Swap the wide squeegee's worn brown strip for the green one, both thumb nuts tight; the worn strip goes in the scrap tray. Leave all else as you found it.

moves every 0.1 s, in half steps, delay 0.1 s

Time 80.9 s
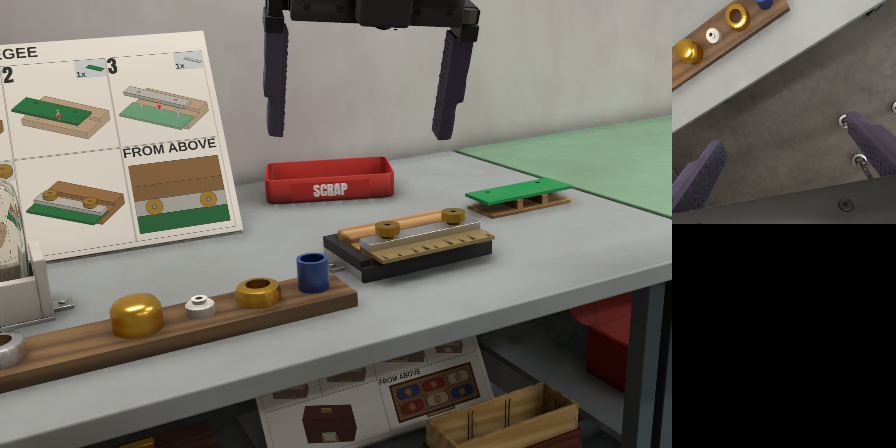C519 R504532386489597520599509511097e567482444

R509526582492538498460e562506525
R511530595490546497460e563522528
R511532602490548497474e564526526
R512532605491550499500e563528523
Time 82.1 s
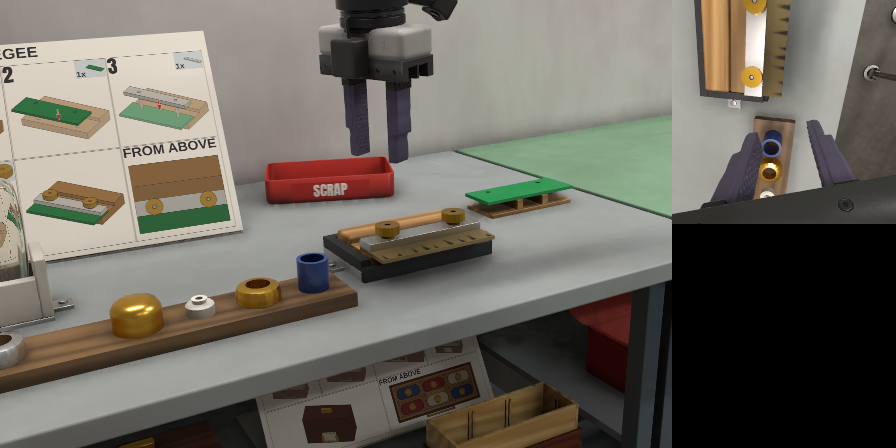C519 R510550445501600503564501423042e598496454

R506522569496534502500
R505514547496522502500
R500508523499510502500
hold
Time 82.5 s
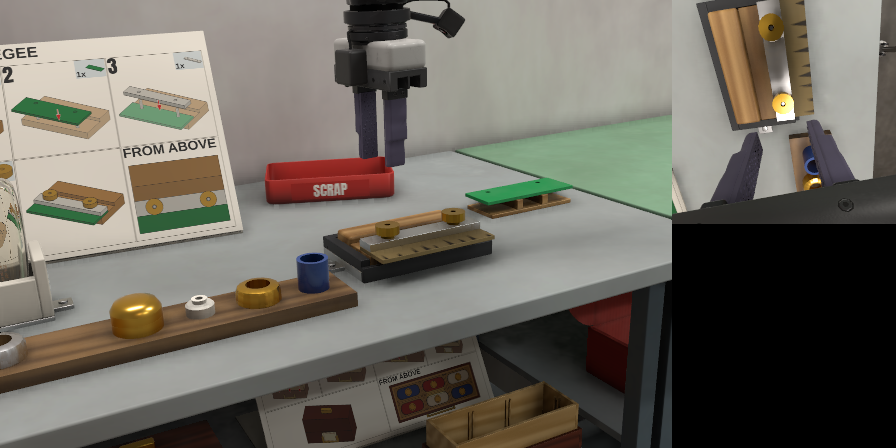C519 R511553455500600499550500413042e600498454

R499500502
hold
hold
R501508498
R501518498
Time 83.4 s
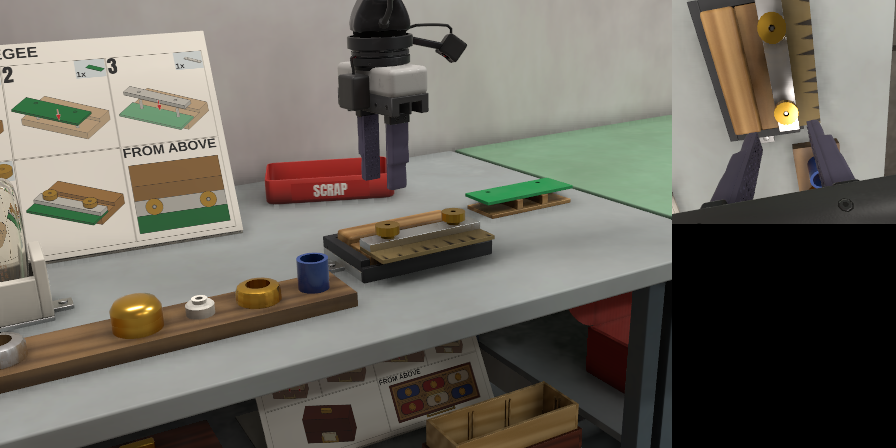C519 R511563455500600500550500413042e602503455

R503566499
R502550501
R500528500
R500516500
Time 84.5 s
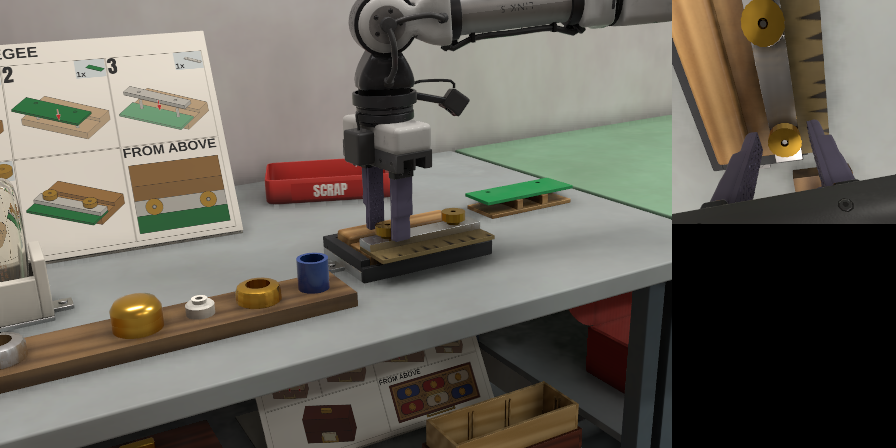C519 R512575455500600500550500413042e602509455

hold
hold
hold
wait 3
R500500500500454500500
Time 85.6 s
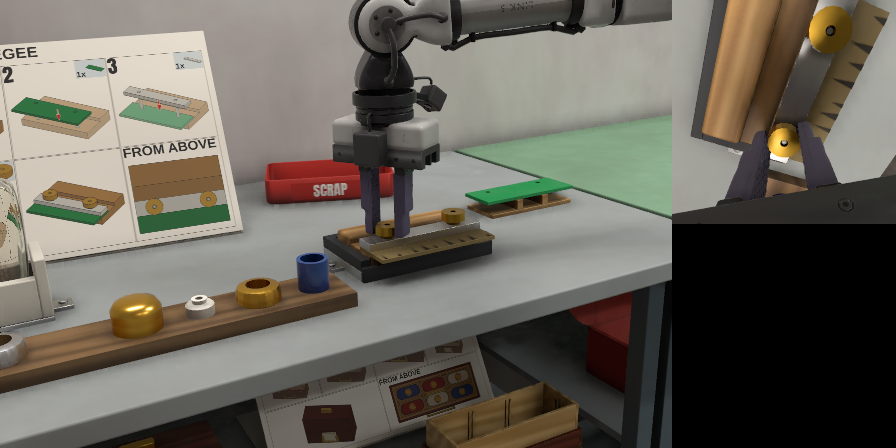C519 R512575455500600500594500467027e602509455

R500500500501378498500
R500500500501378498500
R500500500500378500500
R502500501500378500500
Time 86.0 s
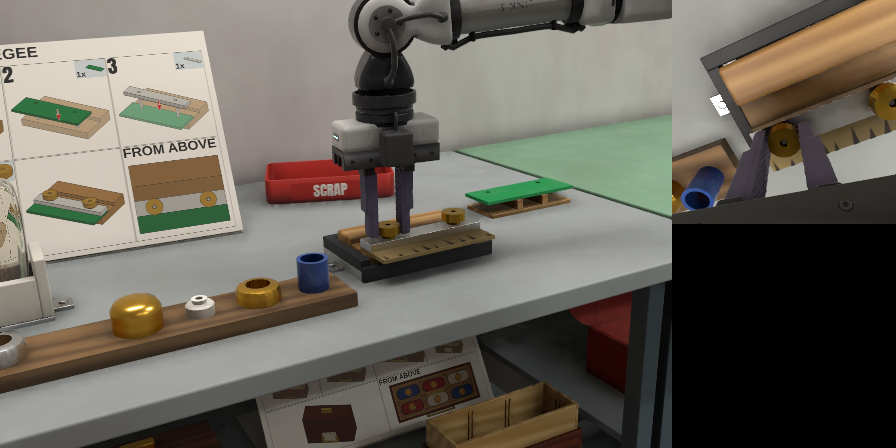C519 R512575455500600500592500539027e602509455

R502500501500378500500
R502500501500378500500
R500500500500380500500
R500500500500380500500
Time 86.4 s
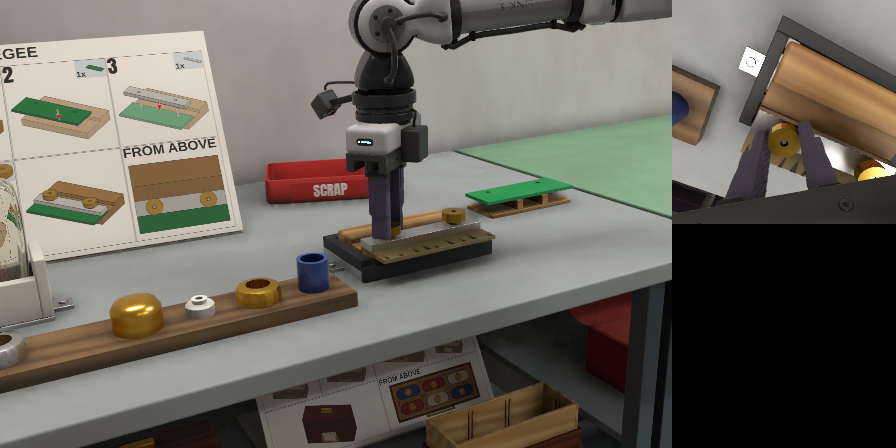C519 R512575455500600500533500594027e602508455

R500500500502378501500
R502500501502378501500e502506501
R501500503500378500500
R501500503500378500500
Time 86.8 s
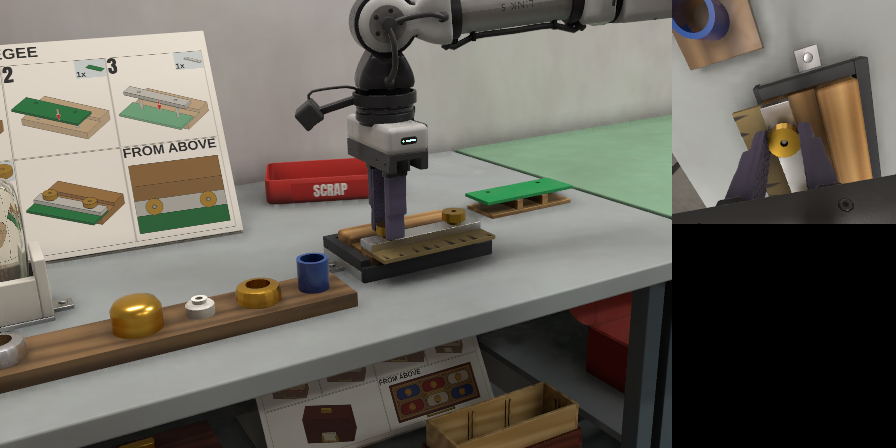C519 R512575455500600500452500588027e602508455

R502500501500378500500
R502500501502378501500
R500500500502378501500
R500500500502378501500
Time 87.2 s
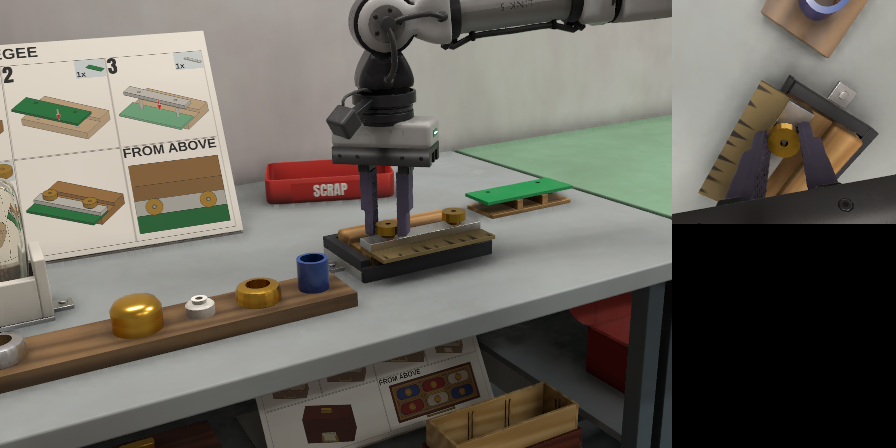C519 R512575455500600500401500513027e602508455

R500500500500378500500e500504500
R500500500500378500500
R500500500500378500500
R500500500502378501500
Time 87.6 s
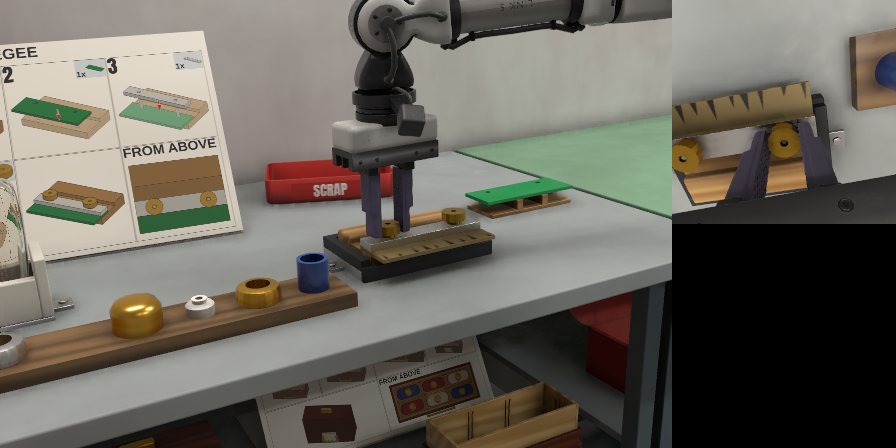C519 R512575455500600500424500435027e602508455

R500500500502386501510
R500500500500424500500
R500500500500468500500
hold
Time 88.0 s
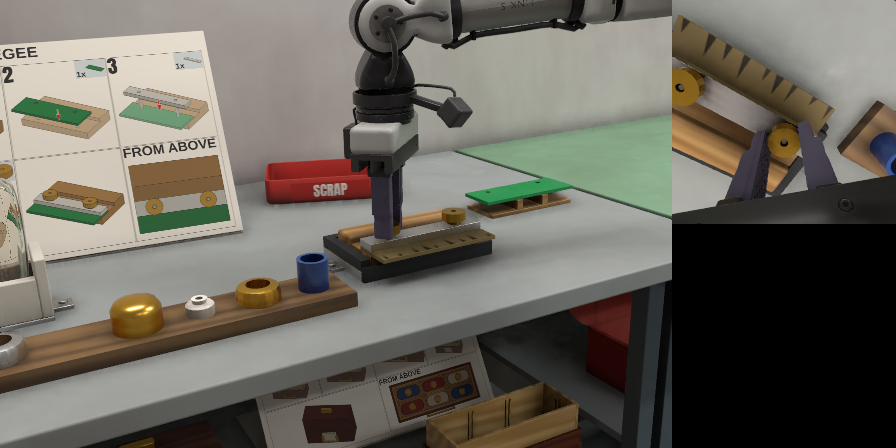C519 R512575455500600500468500405028e602508455

hold
hold
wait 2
R500500500500546500500
R500500500500594500500e500504500
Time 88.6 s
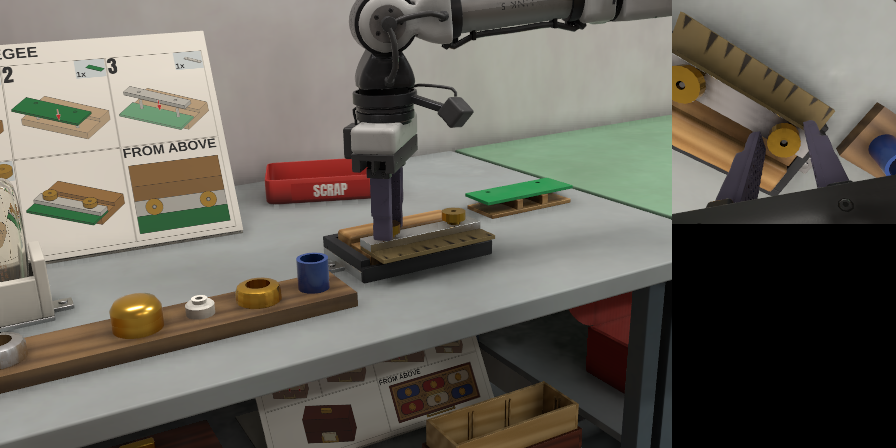C519 R512575455500600500469500405037e602508455

R500500500500620500500
R498500499499622502500
R499498502499622502500
R500500500500622500500
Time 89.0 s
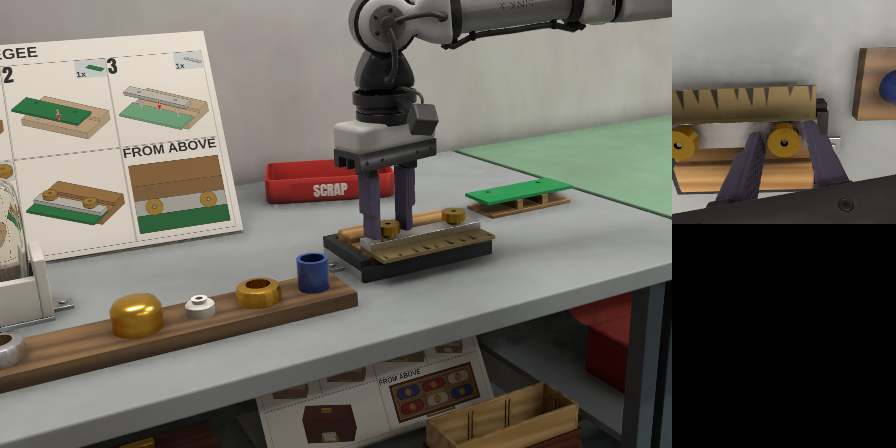C519 R512574455500600500409500458037e602508455

R500500500500622500500e497506501
R500500500500620500500
R500500500499620502500
R502502501500622500500
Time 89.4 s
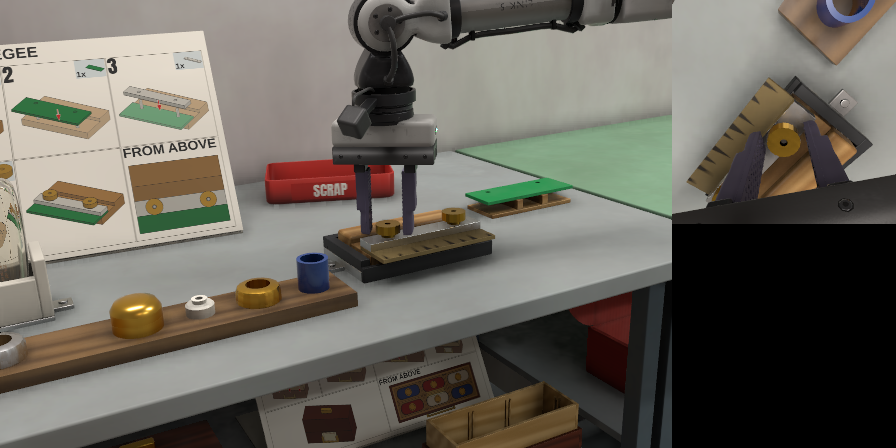C519 R512574455500600500404500529037e602509455

R500500500500622500500
R500500500500622500500
R500500500500622500500
R500500500500622500500
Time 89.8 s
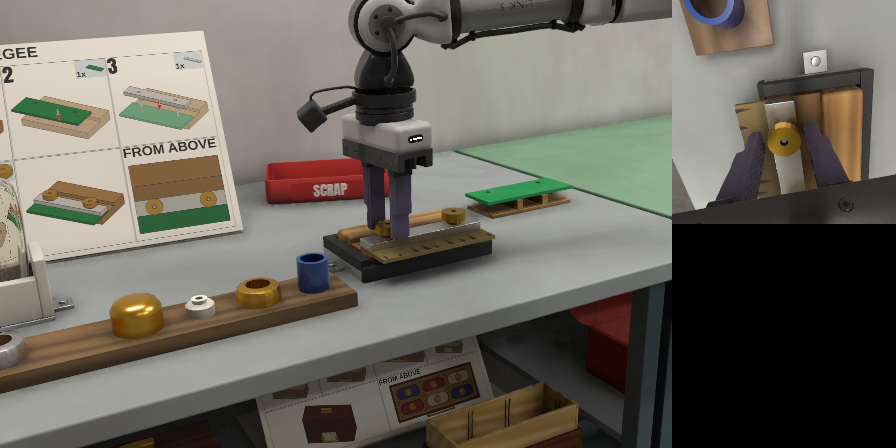C519 R512574455500600500468500595037e602508455

R500500500500622500500
R500500500500622500500e500504500
R500500500500622500500
R500500500500622500500
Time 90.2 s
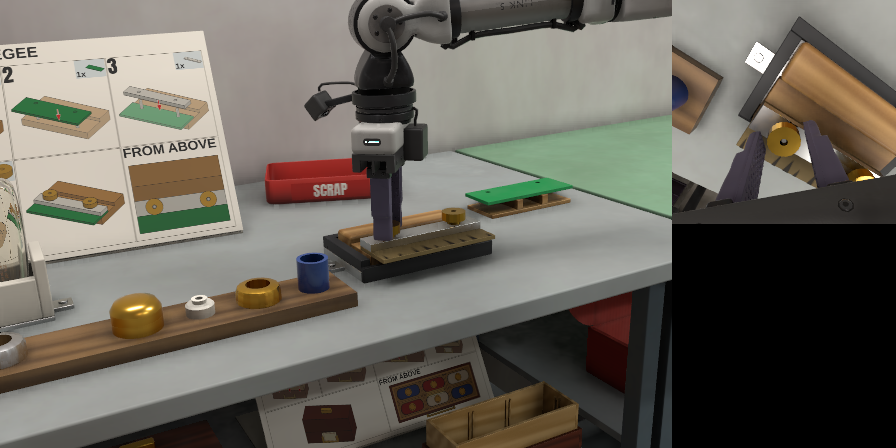C519 R512575455500600500549500587037e602509455

R500498500502620501500
R500500500502620501500
R500500500500622500500e502508501
R500500500499622502500
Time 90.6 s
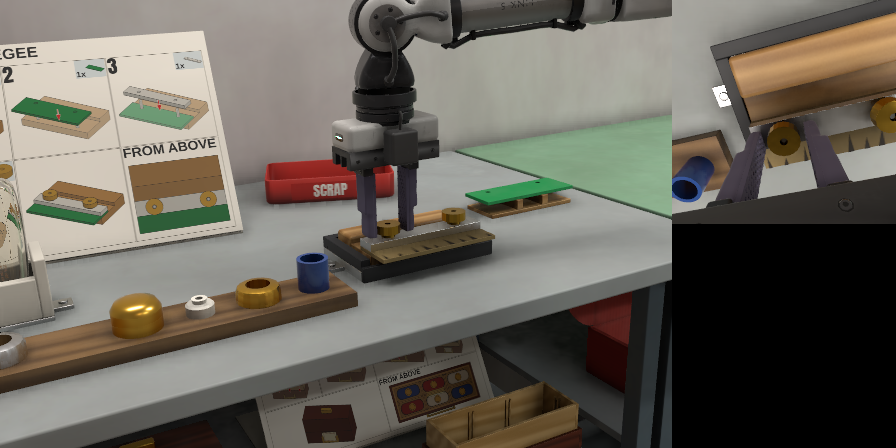C519 R512574455500600500597500523037e602508455

R500500500499622502500
R500500500500622500500
R500500500500622500500
R500500500500614500500
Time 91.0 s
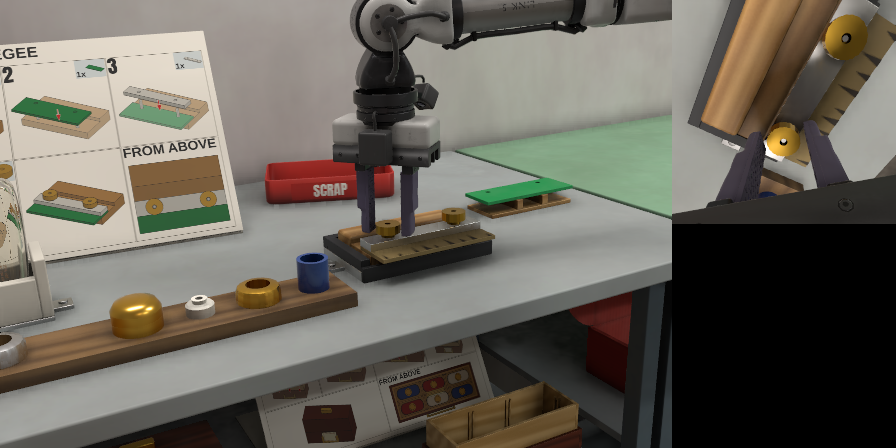C519 R512574455500600500587500451037e602509455

R500500500500574500500
R500500500500532500500
hold
R500500500500500500479
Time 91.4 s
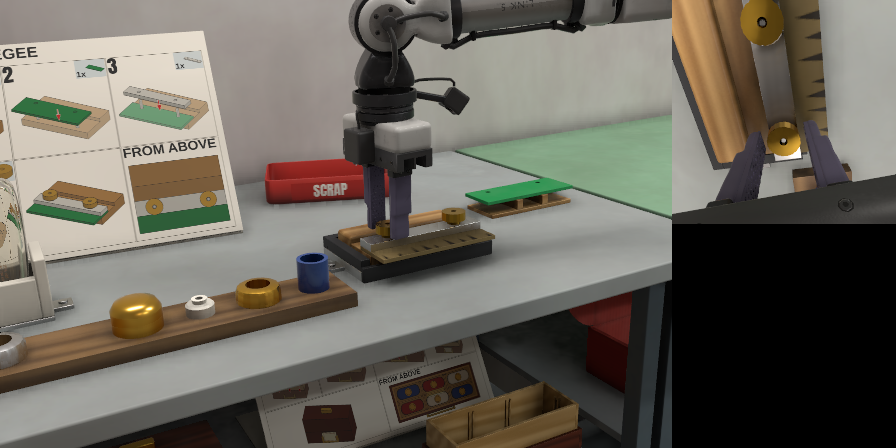C519 R512574455500600500549500413037e602509455

hold
hold
hold
hold
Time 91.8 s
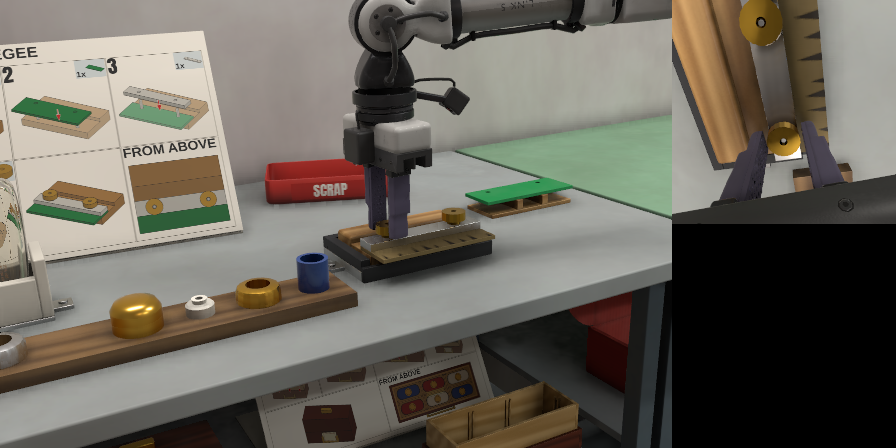C519 R512574455500600500550500413027e602509455

hold
R500500500500492500500
R500500500500454500500
R500500500500410500500
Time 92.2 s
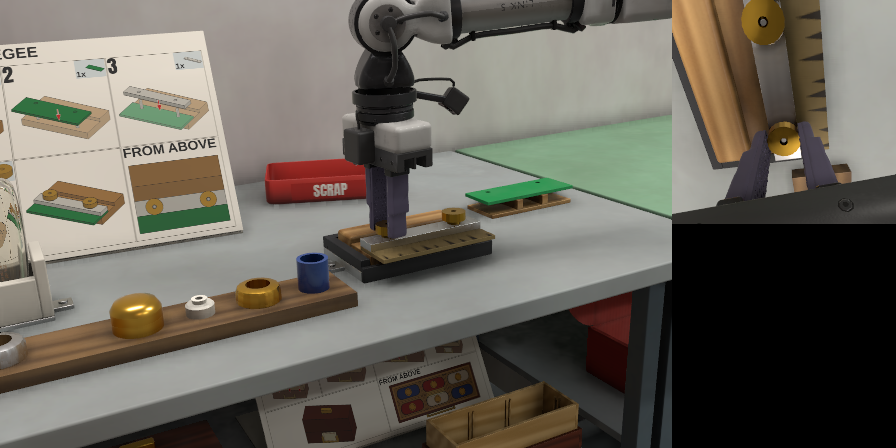C519 R512574455500600500559500419026e602509455

R500500500500384500500
R500500500500380500500
R500500500501378498500e500502500
R500500500501378498500
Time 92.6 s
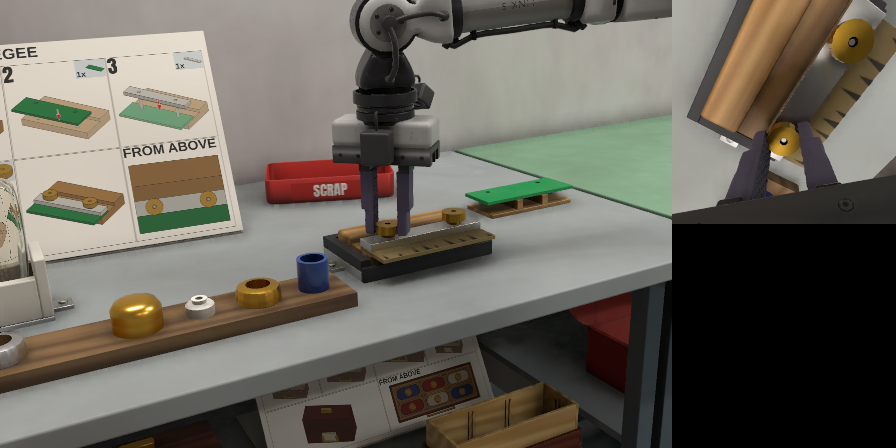C519 R512574455500600500597500476026e602508455

R500500500501378498500
R500500500501378498500
R500500500501378498500
R500500500501378498500
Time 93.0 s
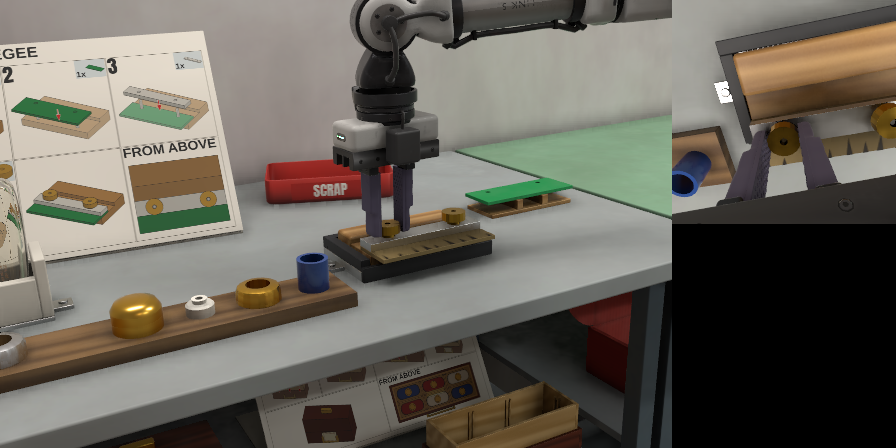C519 R512574455499600500582501557026e602508455

R500500500501378498500
R500500500501378498500
R500500500501378498500e497508501
R500500500502378501500
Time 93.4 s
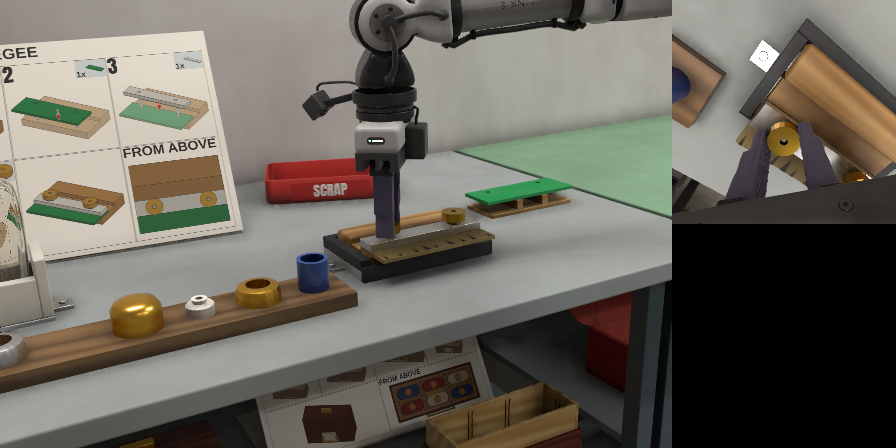C519 R512574455500600500513500599026e602508455

R500500500500378500500
R500500500500378500500
R499500502500378500500
R500500500502378501500
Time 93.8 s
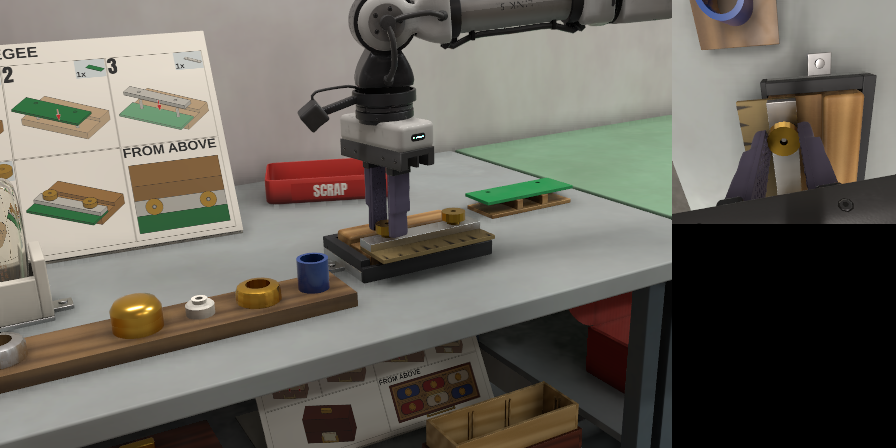C519 R512574455500600499427501569026e602508455

R500500500502378501500
R500500500500378500500
R499500502500380500500
R500500500500380500500
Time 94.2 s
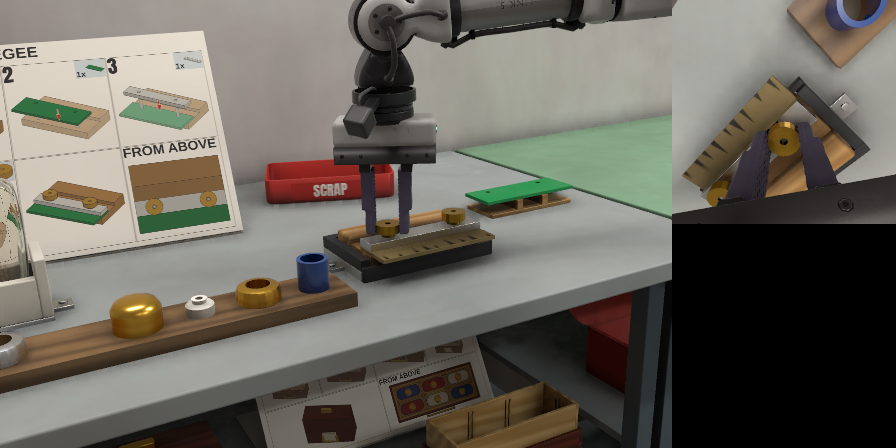C519 R512574455500600500400500492026e601508455

R500500500502378501500e504508500
R500500500500378500500
R500500500500378500500
R500500500500386500510
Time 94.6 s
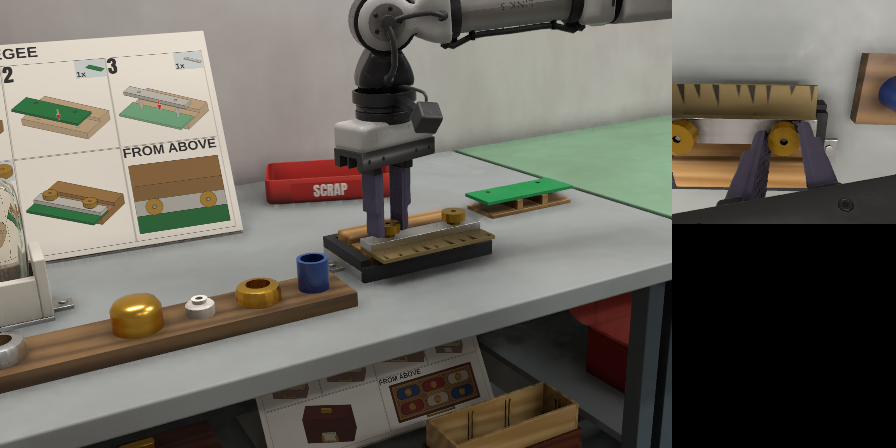C519 R512574455500600500439500421026e602509455

R502500501500424500500
R502500501500468500500
hold
hold
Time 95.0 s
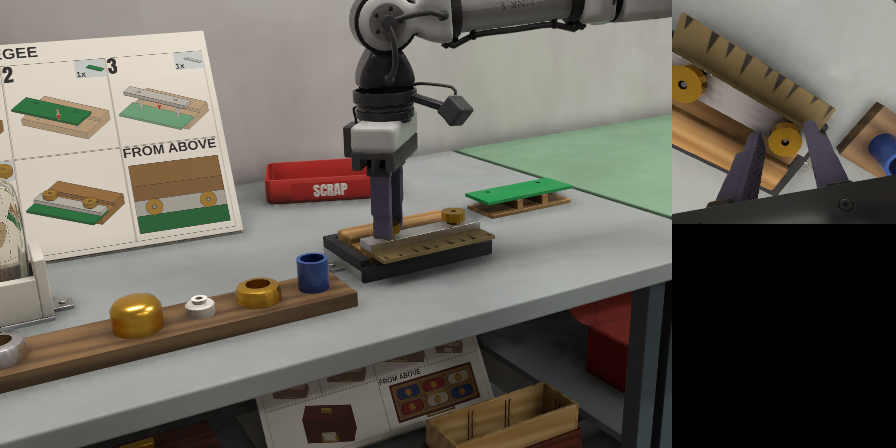C519 R512574455500600500469500405036e602508455

hold
R498500499500546500500
R498500499500592500500
R500500500500620500500
R500500500500622500500
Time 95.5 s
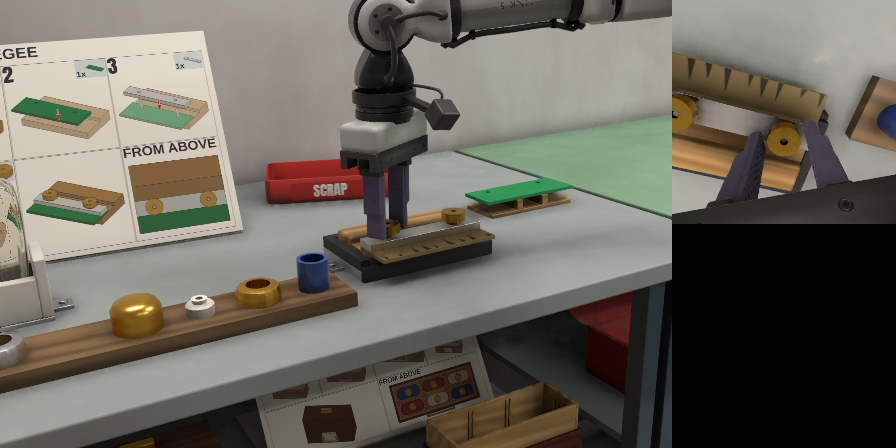C519 R512574455500600500427500432036e602508455

R500500500500622500500
R500500500500622500500e500504500
R500500500499622502500
R500500500499622502500
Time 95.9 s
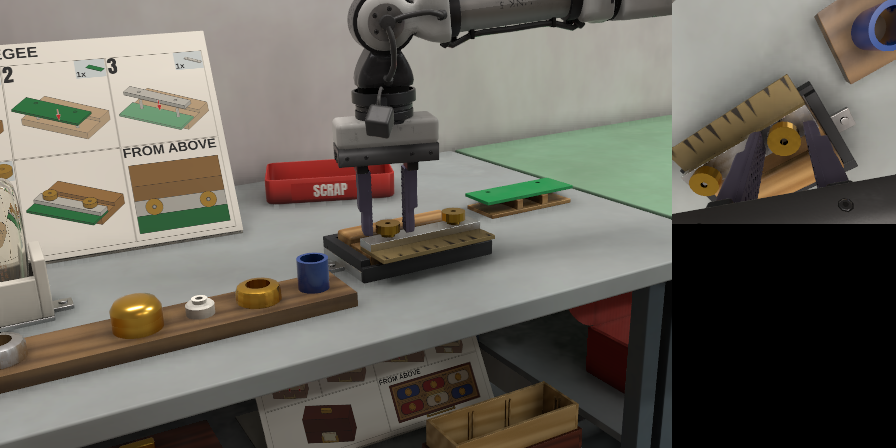C519 R512574455500600500400500498036e601508455

R500500500500622500500
R500500500500622500500e497504501
R500500500500622500500
R500500500500622500500
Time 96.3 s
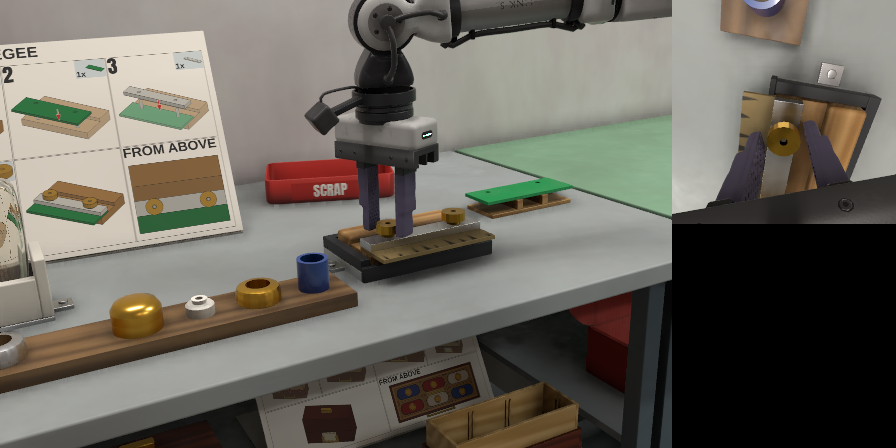C519 R512574455500600500440500580036e602508455

R500502500500620500500
R500500500500620500500
R500500500500622500500
R500500500500622500500
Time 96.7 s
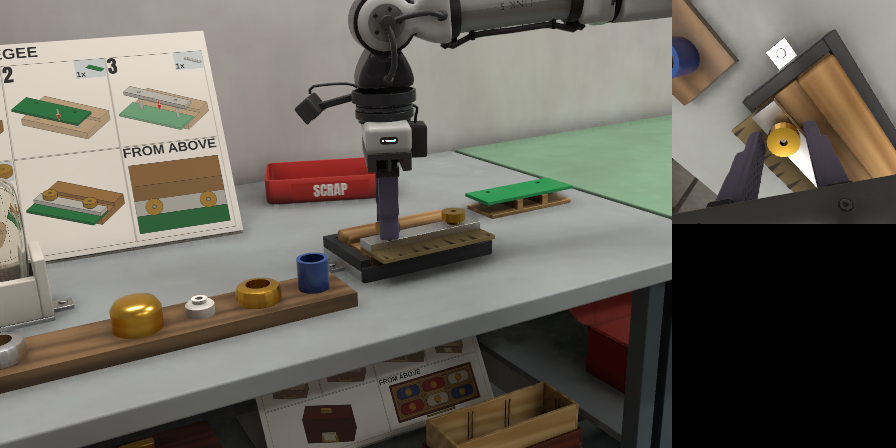C519 R512574455500600500519500598036e602508455

R500500500500622500500
R500500500500622500500e500504500
R500500500500622500500
R500500500500622500500
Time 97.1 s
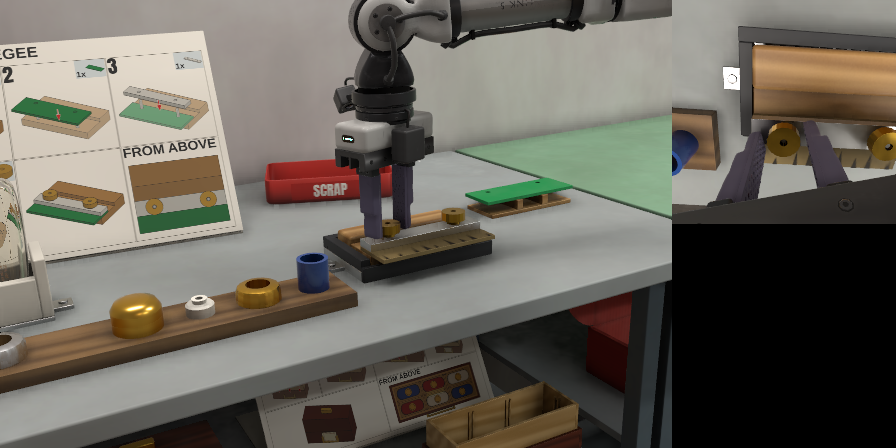C519 R512574455500600500586500551036e602509455

R500498500500622500500
R500500500500622500500
R500500500500620500500e502508501
R500500500500620500500
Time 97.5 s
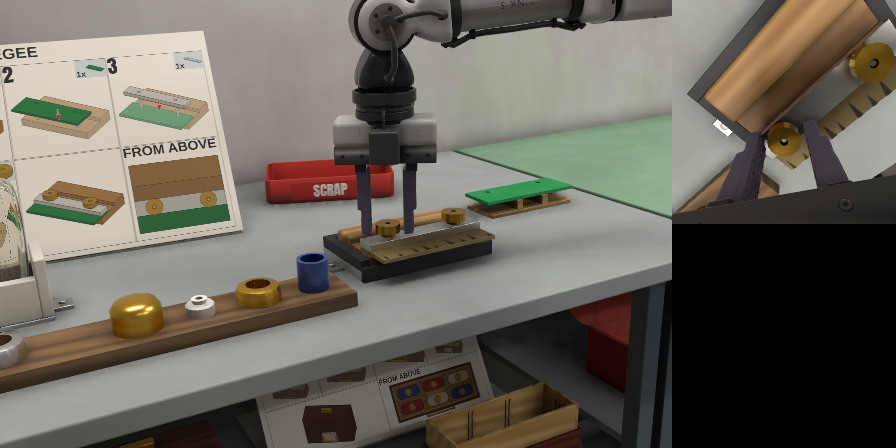C519 R512574455500600500598500481036e602508455

R500500500500622500500
R500500500500614500500
R500500500500576500500
R500500500500532500500
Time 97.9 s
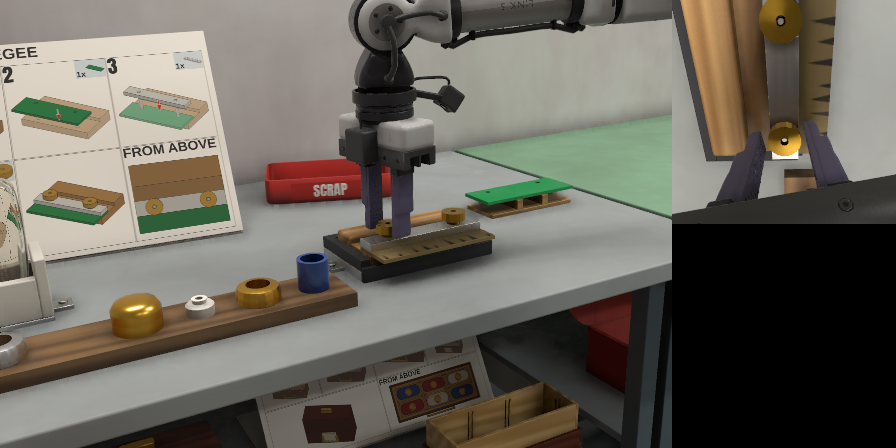C519 R512574455500600500552500415036e602509455

hold
R500500500500500500479
hold
hold
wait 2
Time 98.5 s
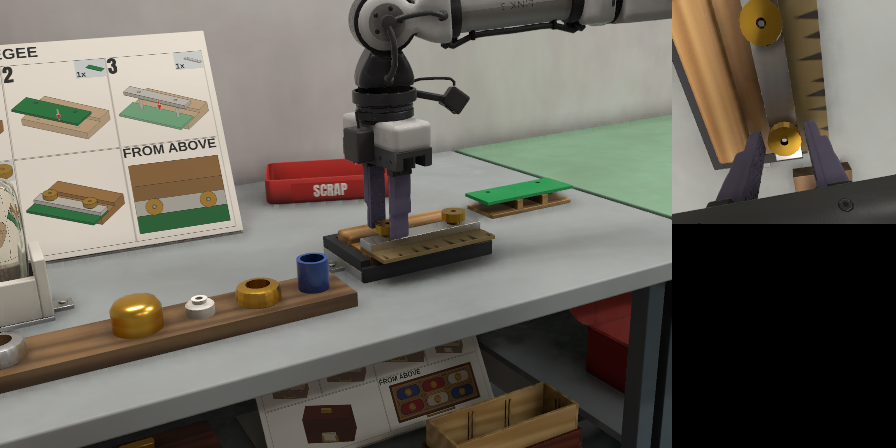C519 R512574455500600500549500413027e602509455

hold
R500500500500492500500
R500500500500454500500
R500500500500410500500
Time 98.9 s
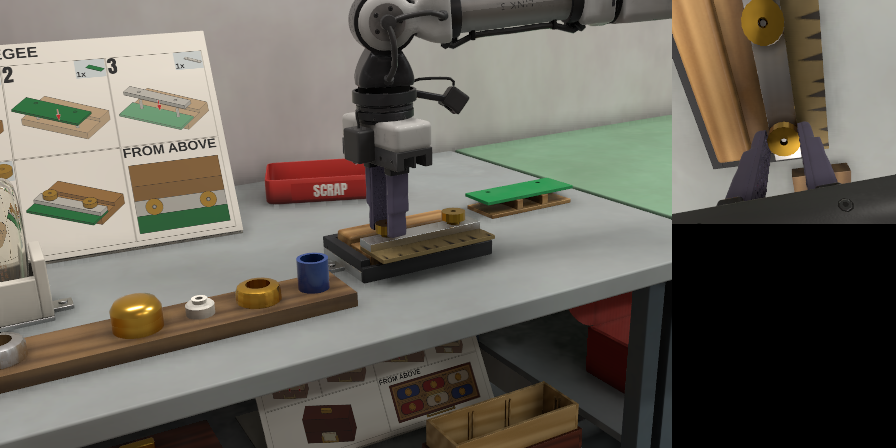C519 R512574455500600500553500415026e602509455

R500500500500384500500
R500500500500378500500
R500500500500378500500
R500500500501378498500
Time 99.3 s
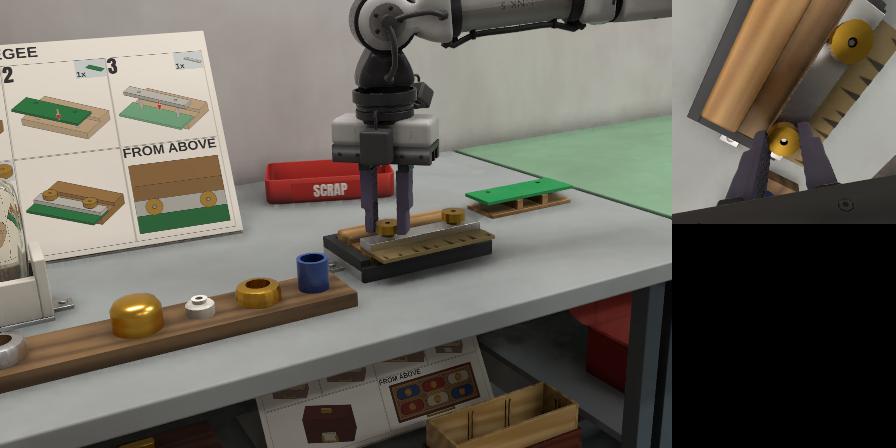C519 R512574455500600500597500477026e602508455

R500500500501378498500
R500500500500378500500e500504500
R500500500500378500500
R500500500500378500500
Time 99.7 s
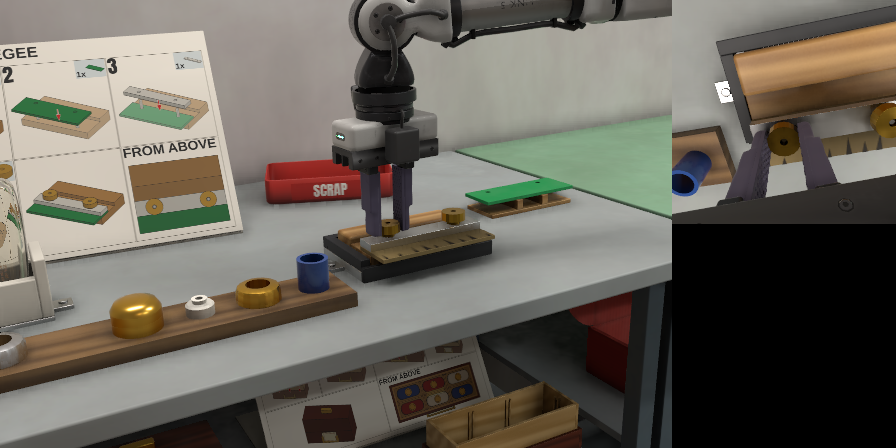C519 R512574455500600500576500565026e602508455

R500500500500378500500
R500500500500378500500
R500500500500378500500
R500500500500378500500
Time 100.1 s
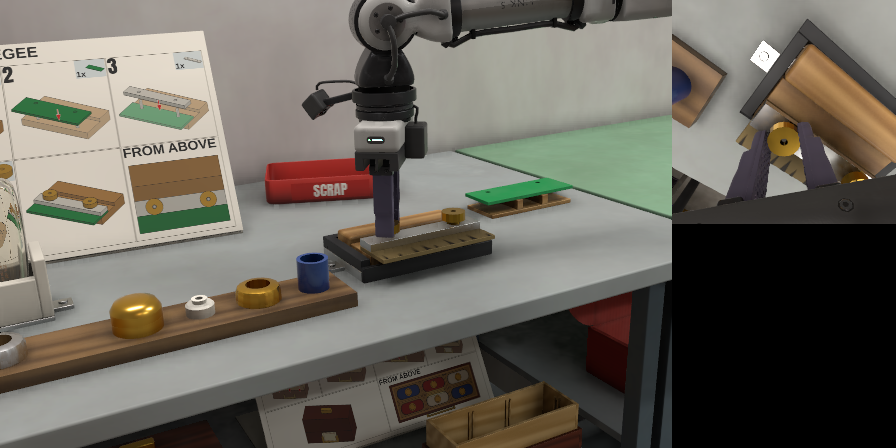C519 R512574455500600500502500600026e602508455

R500500500500380500500
R500500500502380501500
R500500500502378501500e500504500
R500500500500378500500
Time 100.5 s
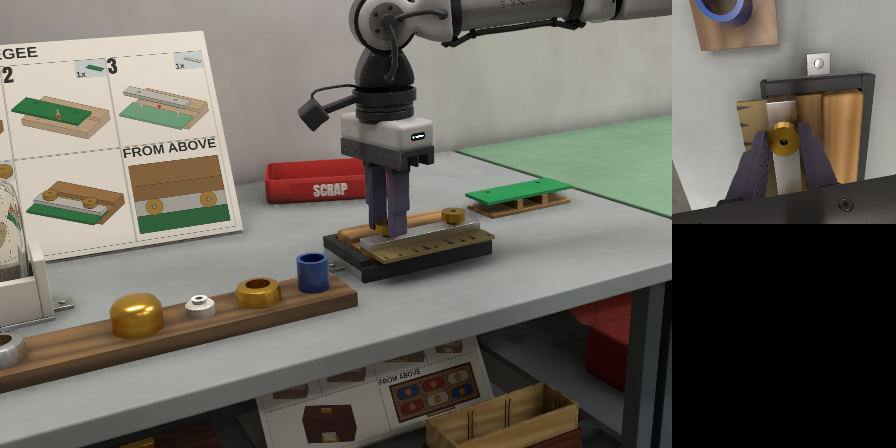C519 R512574455500600500435500576026e602508455

R500500500501378498500
R500500500500378500500
R500500500502378501500
R500500500500378500500
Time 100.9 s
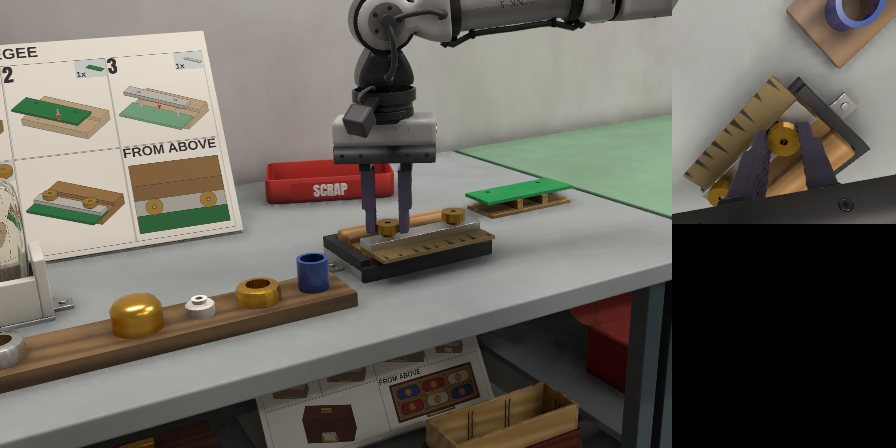C519 R512574455500600499400500503026e602508455

R499500502500378500500
R499500502500378500500
R500500500502378501500
R500500500502386501511
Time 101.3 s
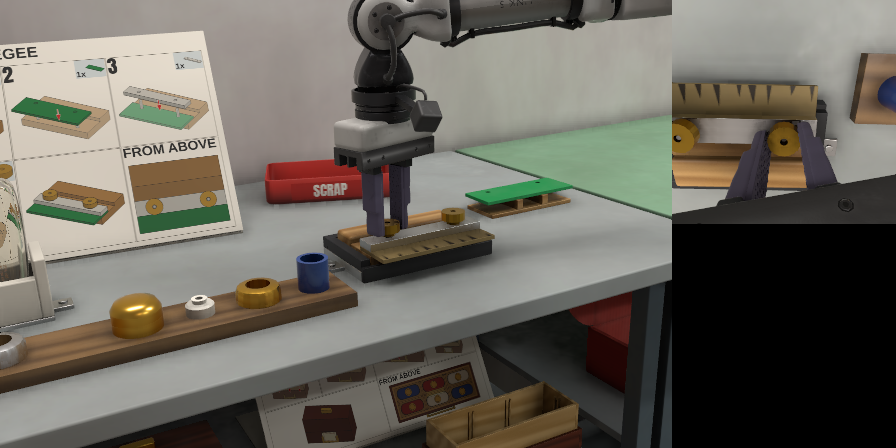C519 R512574455500600500439500421026e602508455

R500500500500424500500
hold
hold
hold
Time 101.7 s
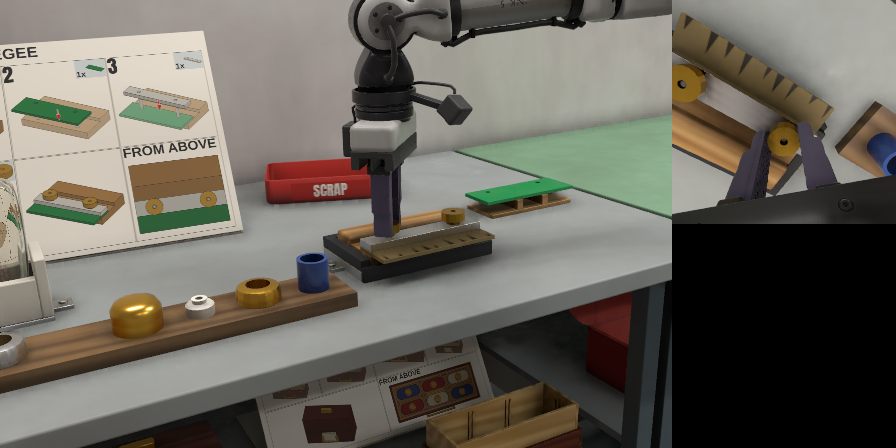C519 R512574455500600500469500405037e602507455

R500500500500500500500
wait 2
R500500500500546500500e502508501
R500500500500594500500
R500502500500620500500
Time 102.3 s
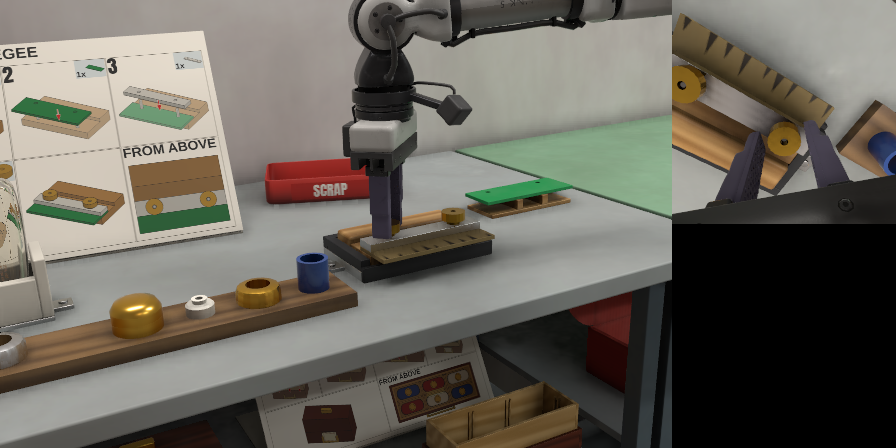C519 R512574455500600500451500413037e602508455

R502502501500620500500
R500500500500622500500
R500498500500622500500
R500500500500622500500
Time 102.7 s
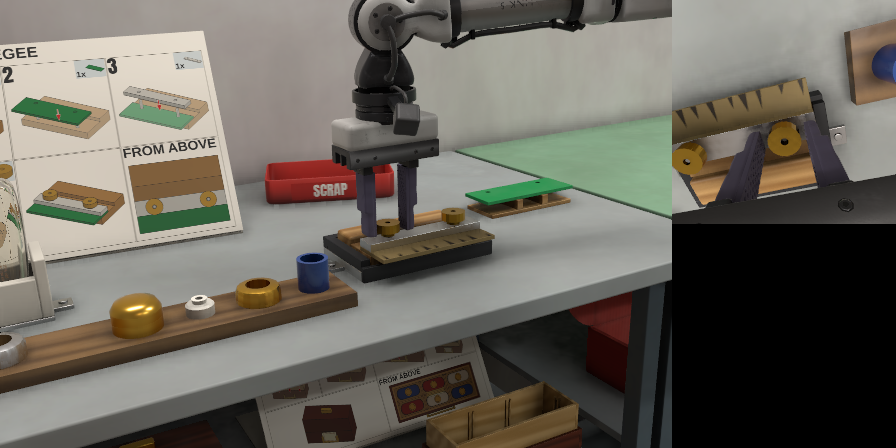C519 R512574455500600500405500467037e602508455

R500500500500622500500
R500500500499622502500
R500500500501622503500e500506500
R500500500500622500500
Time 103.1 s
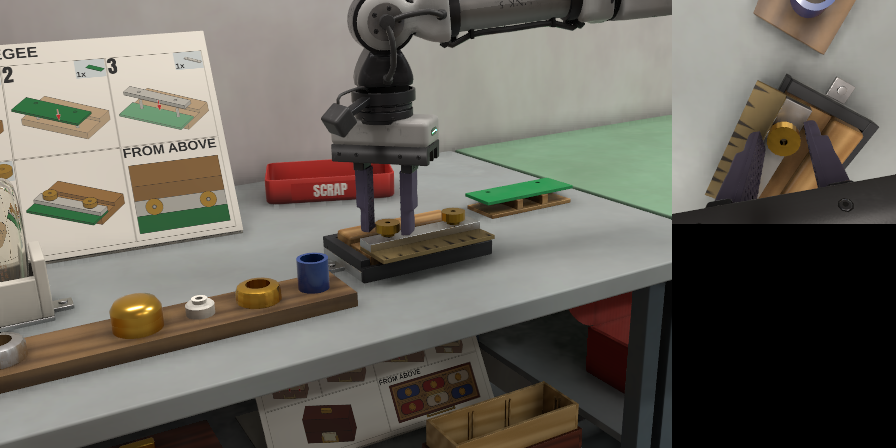C519 R512574455500600500413500549037e601508455

R500500500500622500500
R500498500500622500500
R501500498500620500500
R500500500500620500500
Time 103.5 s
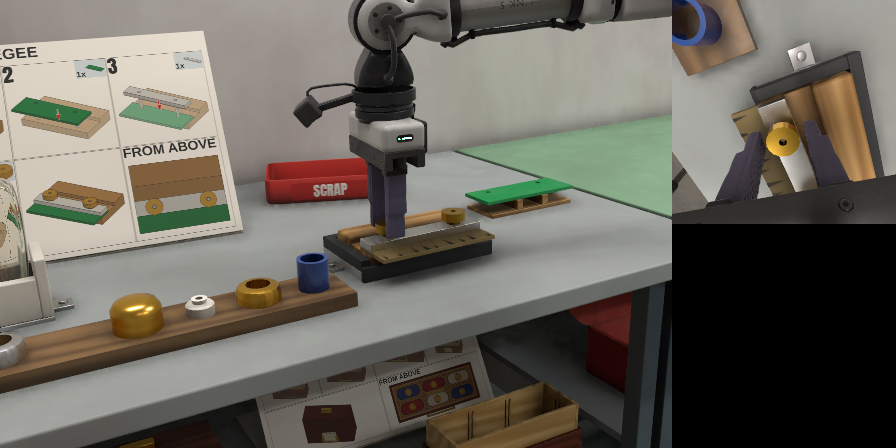C519 R512574455500600500478500598037e602508455

R500500500500622500500e504506500
R500500500500622500500
R500502500500622500500
R500502500500622500500
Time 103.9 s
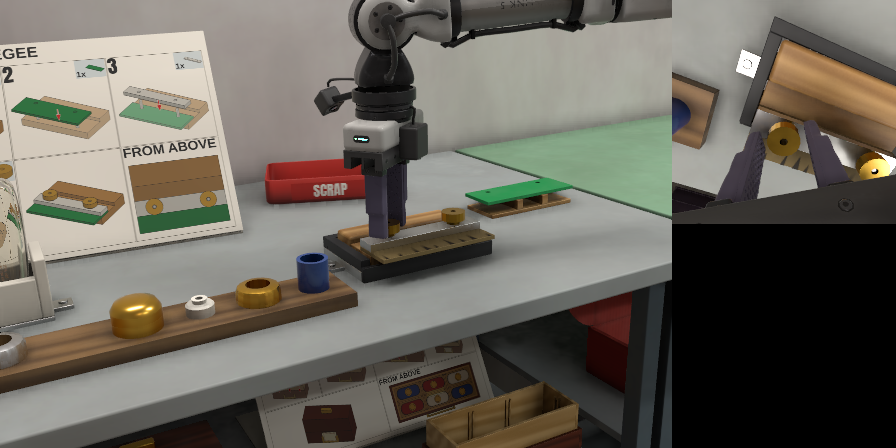C519 R512574455500600500557500582037e602509455

R500500500500622500500
R500498500500622500500
R500500500500622500500
R500500500500622500500
